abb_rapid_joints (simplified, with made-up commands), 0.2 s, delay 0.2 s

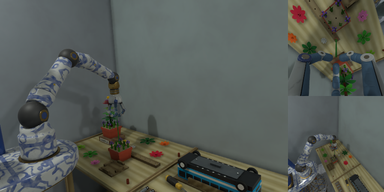R joints -29 43 -20 79 15 60 -109, 586 152 237, 0 0 -100, -42 91 0, 19, tips 0 -18 133, 15 9 132, -15 9 132. Torso joints 577. Base. Camera -190 -902 599, 69 70 -18, 70 -71 -6
MoveAbsJ [-28.5,43.2,-19.6,79.3,15.3,59.9,-108.8], v10, fine, tool0;
g_MoveTo 19.1;
Set_thumb [0.0,-17.6,132.8];
Set_index [15.1,9.0,132.5];
Set_middle [-15.0,9.1,132.4];
Set_torso [577.3];
Set_base [0.0,0.0,0.0];

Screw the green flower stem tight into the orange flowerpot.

MoveAbsJ [-27.8,46.2,-18.2,81.1,15.9,55.1,-109.2], v150, fine, tool0;
g_MoveTo 19.4;
Set_thumb [0.0,-17.6,132.5];
Set_index [15.4,9.1,132.7];
Set_middle [-15.2,9.3,132.5];
Set_base [0.1,0.1,0.0];
